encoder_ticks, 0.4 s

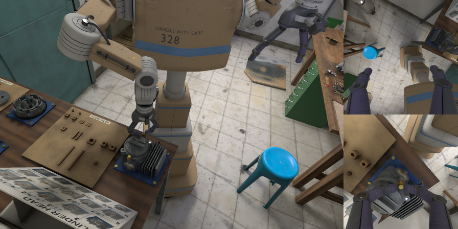R joints 97 15 -119 111 -63 -6 76, 333 -166 97, 5 -3 -100, -28 96 -4, 13, tips 0 -15 130, 0 14 131. L joints 164 11 -139 93 -65 69 -115, 345 221 485, 0 0 -100, 0 -100 0, 126, tips 0 75 146, 0 -74 147. Torso joints 635. Base. Camera 841 -165 790, -66 14 -74, 9 99 10
3150,2220,689,3307,1326,1977,2918,13,0,-15,130,0,14,131,3909,2171,462,3107,1308,2835,734,126,0,75,146,0,-74,147,635,0,0,2048

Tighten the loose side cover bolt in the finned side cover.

3194,2197,634,3315,1384,1998,2363,13,0,-15,130,0,14,131,3913,2165,456,3100,1307,2843,727,126,0,75,146,0,-74,147,632,0,0,2048
